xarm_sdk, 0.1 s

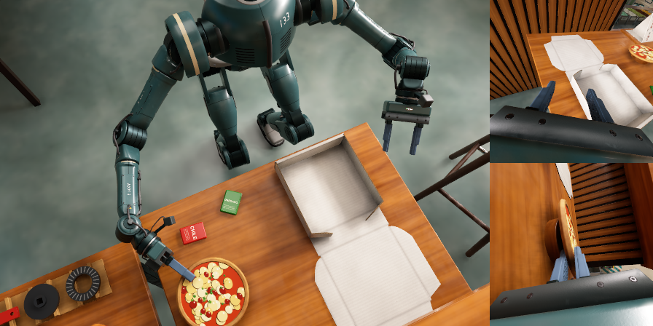R 635 -445 52, 84 50 -19, 17 9 98, 13. L 566 193 157, 71 -44 -55, -52 -85 1, 60. Base. Camera 841 -332 1189, -36 12 -92, 39 92 -3
right.set_servo_cartesian([635.5, -445.4, 52.0, 100.8, -0.6, 120.7])
right.set_gripper_position(99)
left.set_servo_cartesian([566.3, 192.9, 156.6, 179.4, -56.3, -31.1])
left.set_gripper_position(461)
base.move(0.0, 0.0, 0.0)

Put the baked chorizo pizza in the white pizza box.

right.set_servo_cartesian([635.5, -445.4, 55.0, 100.8, -0.6, 120.7])
right.set_gripper_position(77)
left.set_servo_cartesian([566.1, 192.9, 156.6, 179.4, -56.3, -31.1])
